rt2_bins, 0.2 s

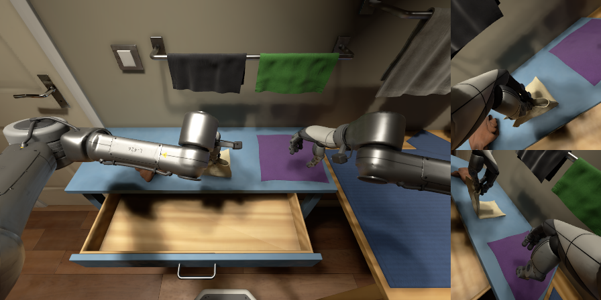R 529 -246 953, 7 4 -100, 86 50 8, 47, tips 13 19 134, 25 82 135, 6 83 135, -11 83 131. L 538 37 927, -6 0 -100, -100 3 6, 0, tips 18 -49 132, 27 -59 137, 6 -57 136, -11 -52 132. Base. Head 0 47. Camera 135 -2 1412, 68 0 -73, 0 -100 0

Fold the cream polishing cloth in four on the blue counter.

0 128 128 128 128 128 128 140 128 128 128 128 128 128 128 128 128 128 128 128 138 128 125 128 136 130 255 128 128 128 128 128 128 128 128 128 128 128 128 128 128 128 128 128
